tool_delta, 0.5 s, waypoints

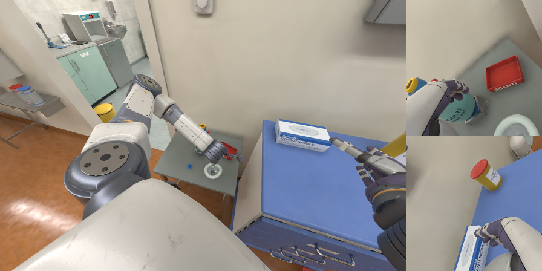R 357 256 196, -5 19 98, 94 33 -1, 96, tips 15 -12 123, 21 106 124, 4 106 125, -13 107 122, -28 104 102. L 60 594 386, -10 99 1, -24 -2 -97, 96, tips 15 27 115, 21 -120 115, 4 -117 117, -13 -121 112, -28 -116 94. Base. Head 46 48. Camera 1531, 0 74 67, 100 0 0

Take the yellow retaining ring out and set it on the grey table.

R500500500 L500500500500500500476t500486508i495514508m502574458r502581457l506576468 B500500500 E499499
